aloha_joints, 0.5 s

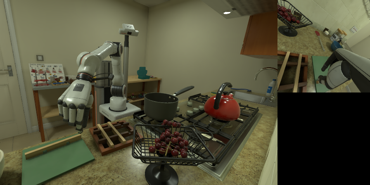R joints 49 11 96 -6 42 -23, 503 -461 999, -4 -3 -100, 77 -64 -1, 7, tips 21 46 177, 22 87 178, 9 62 105, -14 57 93, -30 56 84. Torso joints 417. Base. Camera 1023 -616 1296, -72 64 -26, 65 75 6
[0.848, 0.192, 1.682, -0.106, 0.732, -0.408, 0.05, 0.021, 0.046, 0.177, 0.022, 0.087, 0.178, 0.009, 0.062, 0.105, -0.014, 0.057, 0.093, -0.030, 0.056, 0.084, 0.417, 0.000, 0.000, 0.000]

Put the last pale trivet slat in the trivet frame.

[1.009, 0.352, 1.475, 0.237, 0.973, -1.179, 0.05, 0.021, 0.046, 0.176, 0.022, 0.087, 0.178, 0.009, 0.062, 0.105, -0.014, 0.057, 0.093, -0.030, 0.056, 0.084, 0.417, 0.000, 0.000, 0.000]
